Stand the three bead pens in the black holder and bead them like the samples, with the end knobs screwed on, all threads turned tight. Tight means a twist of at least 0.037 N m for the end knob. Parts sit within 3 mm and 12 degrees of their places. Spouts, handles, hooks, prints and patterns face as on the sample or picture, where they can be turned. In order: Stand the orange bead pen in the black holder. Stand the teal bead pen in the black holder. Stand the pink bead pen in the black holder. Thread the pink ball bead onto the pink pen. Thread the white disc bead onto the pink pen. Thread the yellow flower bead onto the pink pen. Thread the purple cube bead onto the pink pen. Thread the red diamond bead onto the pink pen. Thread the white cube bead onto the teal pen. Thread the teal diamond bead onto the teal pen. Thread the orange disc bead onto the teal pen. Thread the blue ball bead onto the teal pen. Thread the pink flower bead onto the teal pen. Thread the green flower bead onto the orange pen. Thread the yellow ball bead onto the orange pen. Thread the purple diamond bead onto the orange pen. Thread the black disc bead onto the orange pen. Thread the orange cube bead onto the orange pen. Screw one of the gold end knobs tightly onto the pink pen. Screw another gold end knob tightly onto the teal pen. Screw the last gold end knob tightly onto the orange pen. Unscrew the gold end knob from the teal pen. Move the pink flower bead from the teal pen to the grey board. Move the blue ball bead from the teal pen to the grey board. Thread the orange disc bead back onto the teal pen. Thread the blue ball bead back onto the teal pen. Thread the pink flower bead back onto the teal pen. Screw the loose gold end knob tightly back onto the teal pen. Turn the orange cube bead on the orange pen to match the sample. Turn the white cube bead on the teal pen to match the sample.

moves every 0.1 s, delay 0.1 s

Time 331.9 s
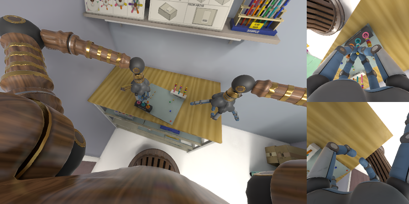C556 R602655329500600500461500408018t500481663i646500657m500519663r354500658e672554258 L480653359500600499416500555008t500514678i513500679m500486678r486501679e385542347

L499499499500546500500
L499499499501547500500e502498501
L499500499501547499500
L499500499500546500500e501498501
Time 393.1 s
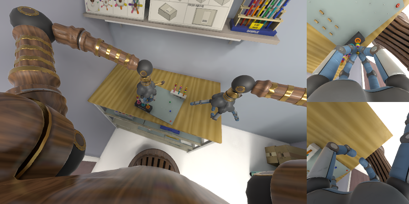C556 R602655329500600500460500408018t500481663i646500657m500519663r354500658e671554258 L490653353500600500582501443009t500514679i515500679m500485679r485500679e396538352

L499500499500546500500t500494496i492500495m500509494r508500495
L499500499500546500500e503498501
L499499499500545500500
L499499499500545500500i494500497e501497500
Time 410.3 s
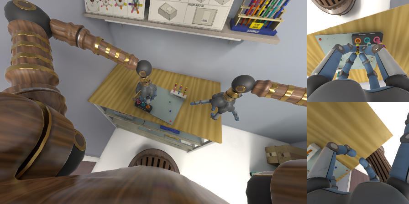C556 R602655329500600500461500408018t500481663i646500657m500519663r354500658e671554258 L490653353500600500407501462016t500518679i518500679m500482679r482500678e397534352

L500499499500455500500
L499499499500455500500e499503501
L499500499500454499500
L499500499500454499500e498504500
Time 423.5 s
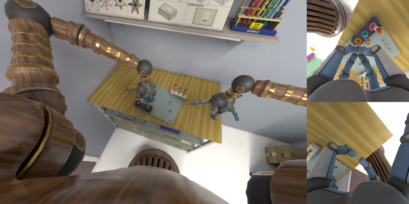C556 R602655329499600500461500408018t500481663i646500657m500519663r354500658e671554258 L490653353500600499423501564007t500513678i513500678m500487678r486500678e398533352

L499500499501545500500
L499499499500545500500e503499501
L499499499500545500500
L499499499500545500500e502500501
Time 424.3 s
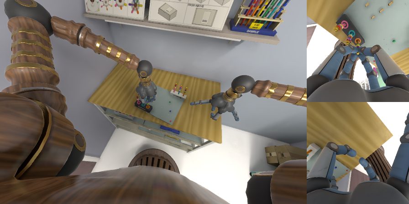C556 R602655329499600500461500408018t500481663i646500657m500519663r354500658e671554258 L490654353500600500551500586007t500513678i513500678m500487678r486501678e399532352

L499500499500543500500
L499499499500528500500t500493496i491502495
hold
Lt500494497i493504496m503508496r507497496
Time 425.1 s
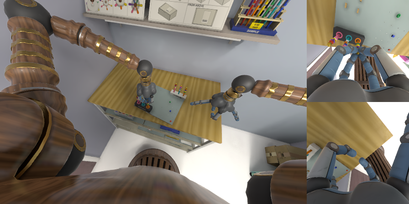C556 R602655329500600500461500408018t500481663i646500657m500519663r354500658e671554258 L490653353500600500582500558007t500513678i513500678m499486678r486501678e399532352

hold
hold
hold
hold
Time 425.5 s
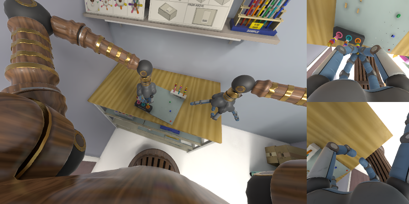C556 R602655329499600500461500408018t500481663i646500657m500519663r354500658e671554258 L490653353500600500582500558007t500513678i513500678m499486678r486501678e399532352

hold
hold
hold
hold
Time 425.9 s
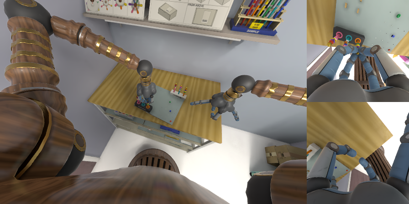C556 R602655329499600500461500408018t500481663i646500657m500519663r354500658e671554258 L490653353500600500582500558007t500513678i513500678m499486678r486501678e399532352

hold
hold
hold
hold
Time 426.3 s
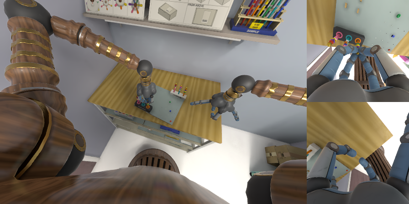C556 R602655329499600500461500408018t500481663i646500657m500519663r354500658e671554258 L490653353500600500582500558007t500513678i513501678m499486678r486501678e399532352

hold
Lm505510494
hold
hold
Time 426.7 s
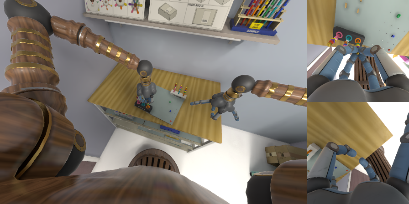C556 R602655329500600500461500408018t500481663i646500657m500519663r354500658e671554258 L490653353500600500582500558007t500513678i513501678m500486678r486501678e399532352

hold
Lt500497498i495501497m502505497r504498497
Lt500499500i500499500m499500500r501500500
Lt500501500i501500500m499499500r499500500
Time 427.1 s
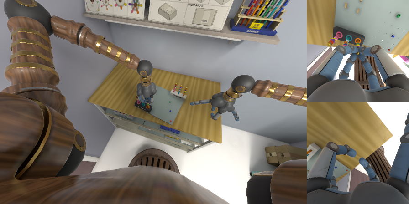C556 R602655329499600500461500408018t500481663i646500657m500519663r354500658e671554258 L490653353500600500582500558008t500514678i514500678m501486678r486501678e399532352

Lt500502500i502500500m499498500r498500500
Lt500502500i502501500m500498500r498500500
Lt500503500i503501500m500497500r497500500
hold
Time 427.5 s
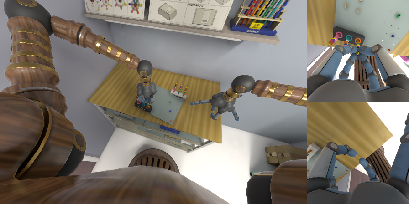C556 R602655329499600500461500408018t500481663i646500657m500519663r354500658e671554258 L490654353500600500582500558013t500516678i516501678m500484678r483501678e399532352

L499499499t500502500i503500500m500498500
Lt500502500m500498500
Lr499499500
Li501499501r499499501
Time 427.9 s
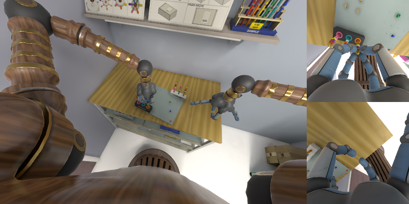C556 R602655329499600500461500408018t500481663i646500657m500519663r354500658e671554258 L490653353500600500582500558018t500519678i518501678m500481678r482501678e399532352

hold
Lr499500501
hold
hold
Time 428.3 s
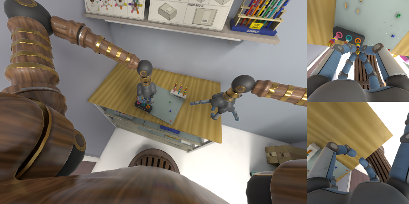C556 R602655329500600500461500408018t500481663i646500657m500519663r354500658e671554258 L490653353500600500582500558018t500519678i519500679m500481678r481500679e399532352

hold
hold
hold
hold
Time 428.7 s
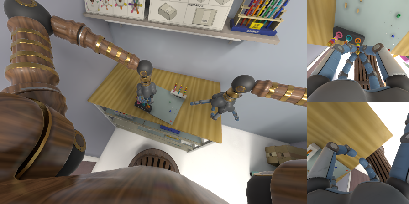C556 R602655329499600500461500408018t500481663i646500657m500519663r354500658e671554258 L490653353500600500582500558018t500519678i519500679m500481678r481500679e399532352

hold
hold
hold
hold
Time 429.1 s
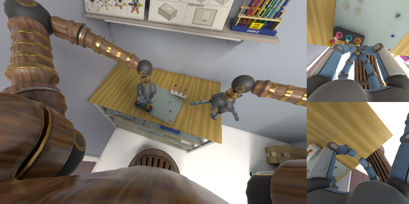C556 R602655329499600500461500408018t500481663i646500657m500519663r354500658e671554258 L490653353500600500582500558018t500519678i519500679m500481678r481500679e399532352

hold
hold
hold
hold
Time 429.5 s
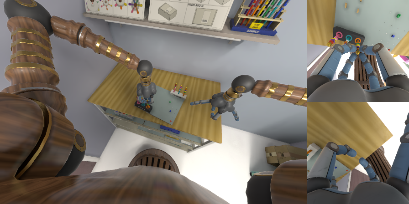C556 R602655329499600500461500408018t500481663i646500657m500519663r354500658e671554258 L490653353500600500582500558018t500519678i519500679m500481678r481500679e399532352

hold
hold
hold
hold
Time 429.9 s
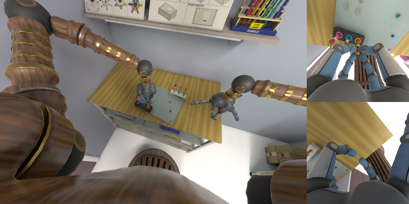C556 R602655329499600500461500408018t500481663i646500657m500519663r354500658e671554258 L490653353500600500582500558018t500519678i519500679m500481678r481500679e399532352

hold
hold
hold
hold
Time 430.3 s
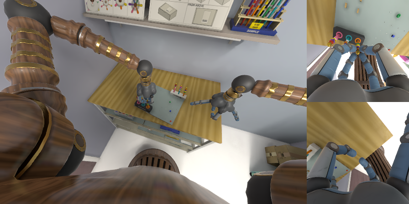C556 R602655329499600500461500408018t500481663i646500657m500519663r354500658e671554258 L490653353500600500582500558018t500519678i519500679m500481678r481500679e399532352

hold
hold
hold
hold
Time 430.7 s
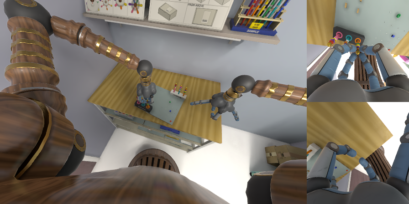C556 R602655329499600500461500408018t500481663i646500657m500519663r354500658e671554258 L490653353500600500582500558018t500519678i519500679m500481678r481500679e399532352

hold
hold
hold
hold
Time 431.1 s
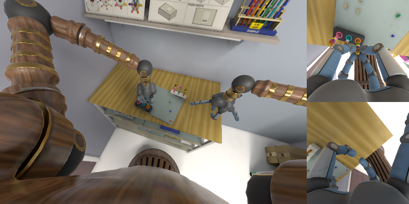C556 R602655329499600500461500408018t500481663i646500657m500519663r354500658e671554258 L490653353500600500582500558018t500519678i519500679m500481678r481500679e399532352

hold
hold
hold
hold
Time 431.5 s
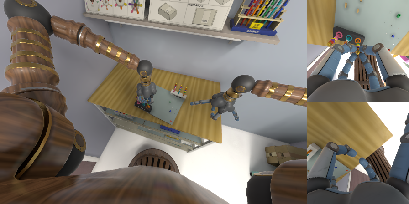C556 R602655329499600500461500408018t500481663i646500657m500519663r354500658e671554258 L490653353500600500582500558018t500519678i519500679m500481678r481500679e399532352

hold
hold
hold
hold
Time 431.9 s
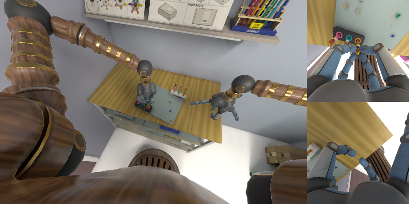C556 R602655329499600500461500408018t500481663i646500657m500519663r354500658e671554258 L490653353500600500582500558018t500519678i519500679m500481678r481500679e399532352

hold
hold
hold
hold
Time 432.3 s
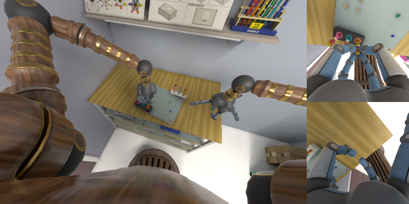C556 R602655329500600500461500408018t500481663i646500657m500519663r354500658e671554258 L490653353500600500582500558018t500519678i519500679m500481678r481500679e399532352

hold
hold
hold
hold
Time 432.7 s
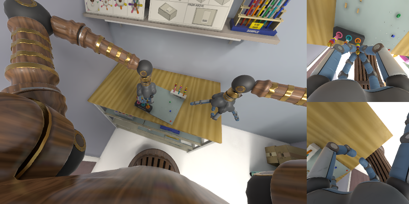C556 R602655329500600500461500408018t500481663i646500657m500519663r354500658e671554258 L490653353500600500582500558018t500519678i519500679m500481678r481500679e399532352

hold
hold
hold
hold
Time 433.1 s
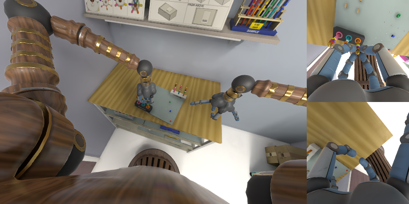C556 R602655329499600500461500408018t500481663i646500657m500519663r354500658e671554258 L490653353500600500582500558018t500519678i519500679m500481678r481500679e399532352

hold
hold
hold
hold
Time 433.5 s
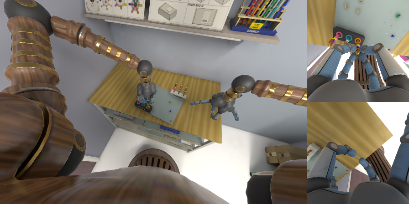C556 R602655329499600500461500408018t500481663i646500657m500519663r354500658e671554258 L490653353500600500582500558018t500519678i519500679m500481678r481500679e399532352

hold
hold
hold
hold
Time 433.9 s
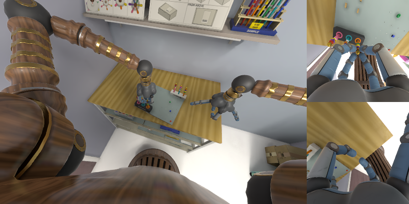C556 R602655329500600500461500408018t500481663i646500657m500519663r354500658e671554258 L490653353500600500582500558018t500519678i519500679m500481678r481500679e399532352

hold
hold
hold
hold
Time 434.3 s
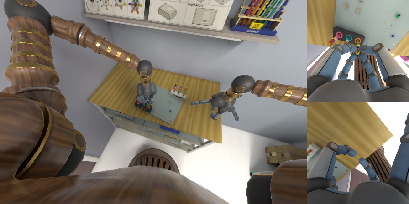C556 R602655329500600500461500408018t500481663i646500657m500519663r354500658e671554258 L490653353500600500582500558018t500519678i519500679m500481678r481500679e399532352

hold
L498487500500499500500e498491497
L497477500500497500500e490493494
L494480501500491500500e483505494
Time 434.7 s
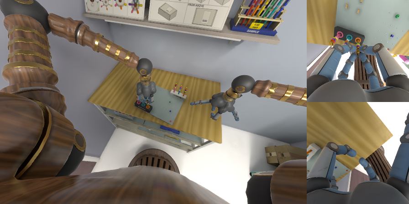C556 R601655329499600500461500408018t500481663i646500657m500519663r354500658e671554258 L489648354500600500580500559018t500519678i519500679m500481678r481500679e397529351

L491488502500485500500e485507495
L488494505500477500500e487501494
L487498506500470500500e489499494
L486500507500466500500e490499494
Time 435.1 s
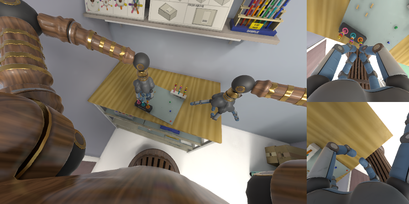C556 R602655329499600500460500408018t500481663i646500657m500519663r354500658e672554258 L485645356500600500556500583018t500519678i519500679m500481678r481500679e391530348

L486500506500465500500e490498494
L486499506500465500500e490499494
L486499506501466500500e491499494
L486500506501466500500e492498494
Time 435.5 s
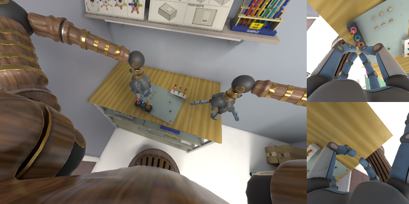C556 R602655329499600500461500408018t500481663i646500657m500519663r354500658e672554258 L479645359500600500505500600018t500519678i519500679m500481678r481500679e386529344

L486500506500465500500e493498495
L487499507500465500500e493498495
L487499507500466500500e493498495
L488500505500469500500e487510495
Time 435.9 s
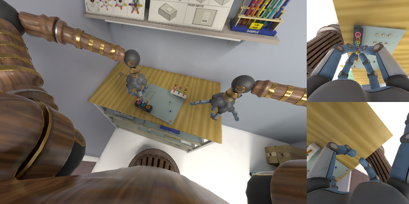C556 R602655329499600500460500408018t500481663i646500657m500519663r354500658e672554258 L473645362500600500452500588018t500519678i519500679m500481678r481500679e382527341

L489500504500473500500e485520496
L492504503500481500500e491517499
L495506501500490500500
L498505499500496500500
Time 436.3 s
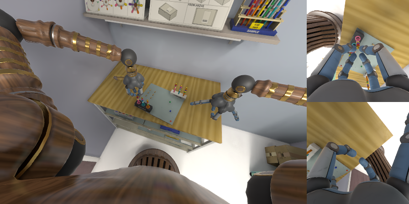C556 R602655329500600500461500408018t500481663i646500657m500519663r354500658e672554258 L470647364501600500428501570018t500519678i519500679m500481678r481500679e378533340

hold
hold
hold
L500505499
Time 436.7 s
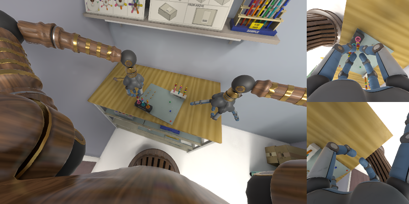C556 R602655329500600500460500408018t500481663i646500657m500519663r354500658e672554258 L470647364500600500428500569018t500519678i519500679m500481678r481500679e377534340

L501511499
L500512499
L499511499t500498501i497500500m500502501r503500500
L500507499t500496501i495500500m500504501r505500500
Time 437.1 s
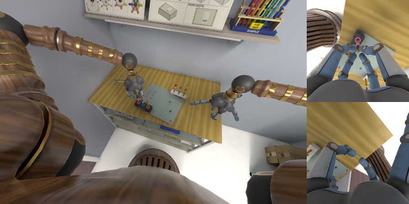C556 R602655329500600500461500408018t500481663i646500657m500519663r354500658e672554258 L470652364500600500428500569018t500519679i519500679m500481679r481500679e378537341

L500502499500503500500t500496500i494500500r505500500
L499500499500519501500t500494500i494500500m500506500r506500500e504498503
L499500499501537500500t500497499i495500498m500505498r504500498
L500500499501544500500t500495497i492500495m500509495r508500495e501498501
